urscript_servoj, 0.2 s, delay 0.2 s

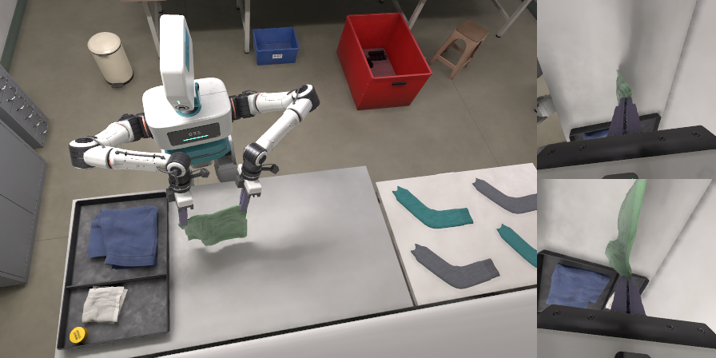R joints 133 22 -103 93 106 -94 -30, 489 -111 331, 35 -17 -92, 94 13 33, 3. L joints 139 38 -117 105 -60 66 -29, 477 109 291, 29 -25 -92, 96 7 29, 3. Torso joints 320. Base. Camera 918 -2 1429, -41 19 -89, 29 95 7
servoj([2.3139, 0.3775, -1.7934, 1.6163, 1.8588, -1.6444, -0.5238]) # right
rq_move(250) # right
servoj([2.4286, 0.6567, -2.0485, 1.8356, -1.0425, 1.1448, -0.5092]) # left
rq_move(249) # left
set_torso([0.320])
set_base([0.000, 0.000, 0.0000])

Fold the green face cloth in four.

servoj([2.2986, 0.4484, -1.7914, 1.6846, 1.8572, -1.6030, -0.4542]) # right
rq_move(254) # right
servoj([2.4951, 0.5490, -2.0492, 1.7893, -1.0690, 1.2478, -0.4589]) # left
rq_move(255) # left
set_base([0.000, 0.000, -0.0001])
